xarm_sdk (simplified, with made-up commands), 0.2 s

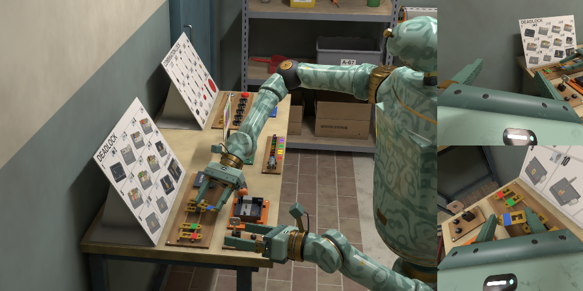R 600 -170 53, 58 61 -54, 73 -68 1, 60. L 579 177 178, 83 -56 -7, -55 -78 -30, 110. Base. Camera 813 1299 966, -15 -89 -44, -99 17 -1
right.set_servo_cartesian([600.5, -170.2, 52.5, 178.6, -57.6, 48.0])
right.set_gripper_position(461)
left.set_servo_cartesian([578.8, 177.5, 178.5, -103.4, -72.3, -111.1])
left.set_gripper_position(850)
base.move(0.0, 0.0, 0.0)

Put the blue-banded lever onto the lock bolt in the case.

right.set_servo_cartesian([577.1, -171.1, 52.6, 179.0, -59.6, 34.7])
right.set_gripper_position(387)
left.set_servo_cartesian([578.7, 177.4, 178.6, -103.3, -72.3, -111.1])
base.move(0.0, -0.1, 0.0)
